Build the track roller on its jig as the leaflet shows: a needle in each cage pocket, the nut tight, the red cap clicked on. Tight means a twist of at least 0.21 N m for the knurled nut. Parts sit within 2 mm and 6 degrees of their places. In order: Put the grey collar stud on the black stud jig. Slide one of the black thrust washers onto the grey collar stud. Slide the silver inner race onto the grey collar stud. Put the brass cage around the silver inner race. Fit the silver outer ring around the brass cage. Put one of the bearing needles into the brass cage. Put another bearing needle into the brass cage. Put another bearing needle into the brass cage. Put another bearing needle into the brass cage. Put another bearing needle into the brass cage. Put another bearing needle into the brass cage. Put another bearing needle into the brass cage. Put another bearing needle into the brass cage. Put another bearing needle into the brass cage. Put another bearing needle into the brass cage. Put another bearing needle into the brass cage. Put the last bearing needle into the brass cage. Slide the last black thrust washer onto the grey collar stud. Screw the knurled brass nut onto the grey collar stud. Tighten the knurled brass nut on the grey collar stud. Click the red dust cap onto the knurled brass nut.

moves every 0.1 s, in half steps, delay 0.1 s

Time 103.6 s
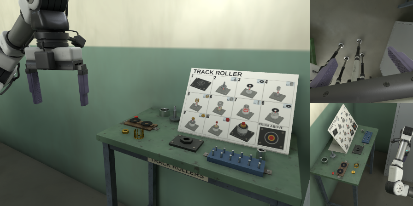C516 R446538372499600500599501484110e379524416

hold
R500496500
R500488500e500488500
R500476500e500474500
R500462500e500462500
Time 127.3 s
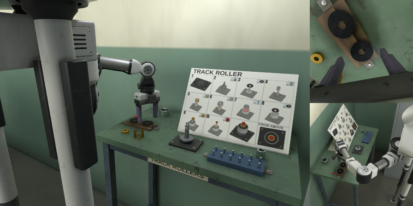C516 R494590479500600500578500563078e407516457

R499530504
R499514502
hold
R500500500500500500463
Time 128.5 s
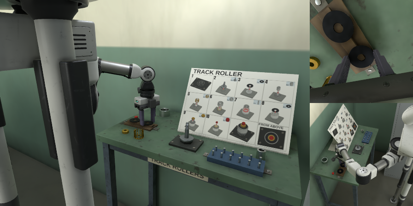C516 R494595480500600500578500563051e407519458

hold
R500474500
R501448498500502500500
R505420494500506500500
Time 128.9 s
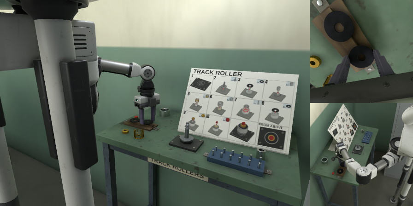C516 R494592480500600500578500563051e407518457

R512412486500510500500
R530418468500514500500
R547436448500516500500
R562462432500520500500
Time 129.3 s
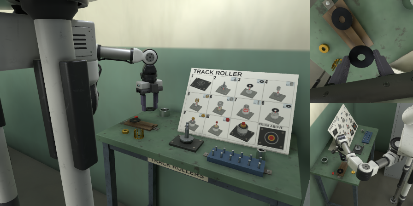C516 R499575475500600500583500556051e408510456

R570482423500522500500
R574496418500524500500
R574500421500526500500
R574500421500526500500
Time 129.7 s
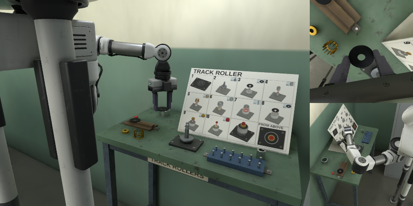C516 R512571459500600500591500543051e419506459

R573500420498524499500
R573504420498522499500
R568508426500520500500
R551514443500516500500
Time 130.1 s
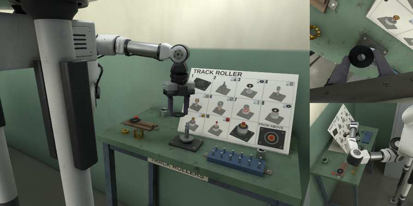C516 R527572443500600500596500527051e436506464

R534518463498512499500
R515512482498508499500
R505504494
hold
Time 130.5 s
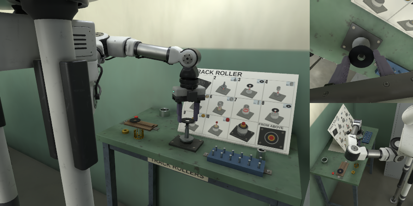C516 R533575436500600500598500519051e447507465

hold
R497512500
R498524499
R498534499
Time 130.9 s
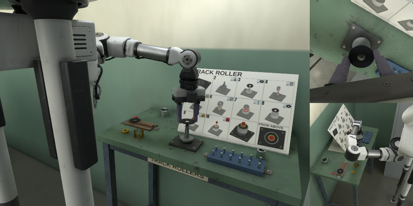C516 R533576436500600500598500519051e447507465

R500536500
R500532500
R500526500
R500530500
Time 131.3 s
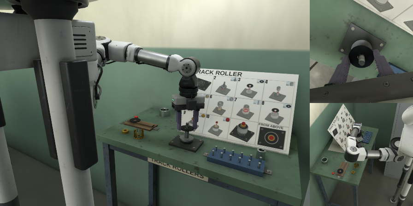C516 R533583436500600500598500519051e448510466

R498538499
R498536499
R500528497
R500516497
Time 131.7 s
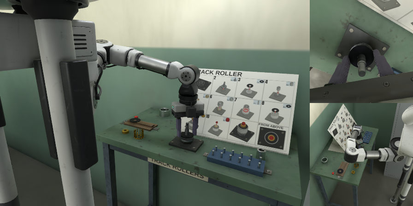C516 R533590436500600500598500519051e449513467

R498508499500500500515
hold
hold
hold
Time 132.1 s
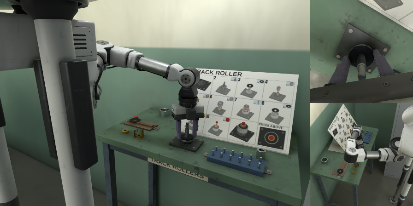C516 R533591436500600500598500519051e449514468

hold
hold
hold
R500500500
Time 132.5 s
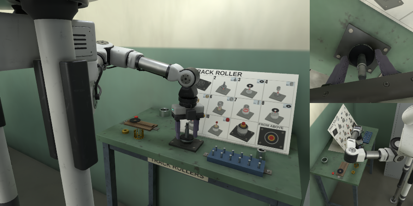C516 R533592435500600500598500519065e449514468

hold
hold
hold
R500474500
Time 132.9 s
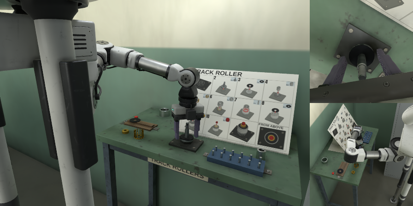C516 R533592436500600500598500519066e449514468

R500448500
R499428502
R503428500500500500486
R511440496500504500500
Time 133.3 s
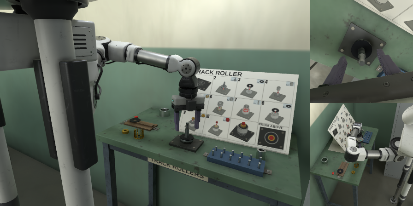C516 R533583435500600500598500519066e448510466

R526458488500506500500
R553476477500512500500
R578488464499516502500
R593498458499518502500
